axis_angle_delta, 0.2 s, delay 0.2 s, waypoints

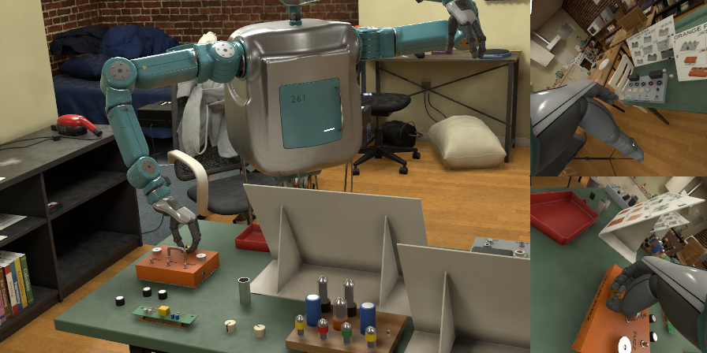R 297 -473 60, 1 0 -100, 83 55 1, 18, tips 17 31 124, 24 63 125, 7 65 125. L 414 315 493, 0 0 -100, -100 0 0, 96, tips 15 12 123, 21 -106 124, 4 -106 125. Base. Camera 1996 -953 807, -88 37 -31, 41 91 -6

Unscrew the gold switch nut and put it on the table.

right position: 0.0 -0.2 -0.3; rotation: -0.01 0.01 1.00 46.3; gripper: 0.3; thumb: -0.1 0.9 -0.3; index: -0.1 -0.6 -0.2; middle: 0.0 -0.4 -0.2
left position: 0.1 0.0 0.0; rotation: 0.59 0.63 0.51 0.1
base: 0.0 0.0 0.1
